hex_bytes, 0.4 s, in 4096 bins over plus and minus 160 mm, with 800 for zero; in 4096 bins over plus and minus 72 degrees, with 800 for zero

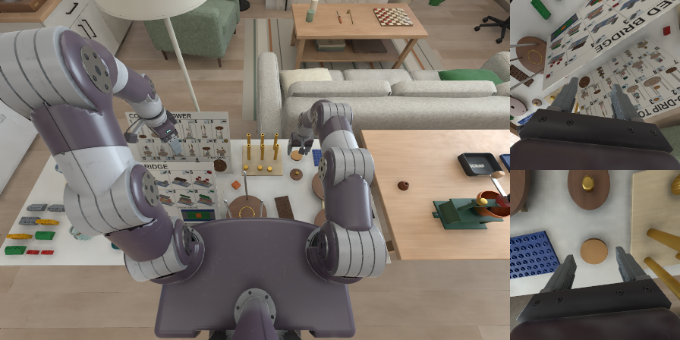R 209 846 547, 0 100 -1, -100 0 -1, 74. L -281 567 397, 0 100 -1, -73 0 68, 61. Base. Head 0 62. Camera 1602, 0 88 47, 100 0 0

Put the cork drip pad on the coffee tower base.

80680085580080080036780080080080080080059E800800800800800
